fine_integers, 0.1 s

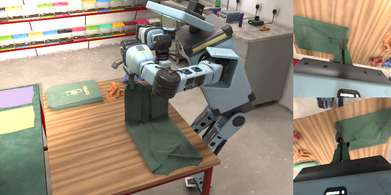R 302 139 1049, 1 0 -100, -29 96 0, 4. L 460 188 1049, 0 0 -100, 29 -96 -1, 6. Base. Camera 455 1412 1693, -5 -86 -50, -100 7 -2
30167,13874,104910,-4671,30997,53,386,46028,18766,104938,-31035,-4568,50,557,0,0,0

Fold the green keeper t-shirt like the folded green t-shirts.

30087,14149,104886,-4689,30997,-21,0,45979,19057,104923,-31065,-4581,37,704,-754,2404,0
